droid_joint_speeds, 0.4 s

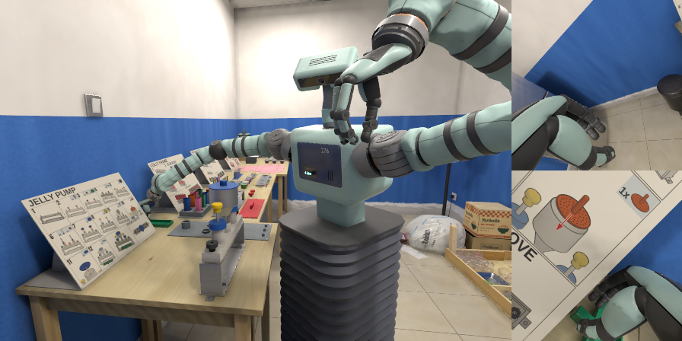R joints 57 77 -82 54 89 -33 58, 539 -637 33, 5 5 -100, 74 -67 0, 26, tips 13 20 104, 18 59 105, 3 59 105. L joints 73 103 -29 105 133 -102 55, 435 388 447, 1 1 -100, -100 9 0, 20, tips 12 -23 104, 17 -56 106, 3 -55 105. Torso joints 255. Base. Camera 743 613 467, -54 -82 -18, -83 55 -2

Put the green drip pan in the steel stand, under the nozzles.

[-0.06, -0.11, 0.01, -0.13, 0.00, 0.07, -0.05, 0.83, 0.002, 0.020, -0.004, -0.001, -0.015, -0.002, 0.000, -0.009, 0.000, 0.00, 0.00, 0.00, 0.00, 0.00, 0.00, 0.00, 0.76, 0.000, 0.000, 0.000, 0.000, 0.000, 0.000, 0.000, 0.000, 0.000, 0.000, 0.000, 0.000, 0.000]
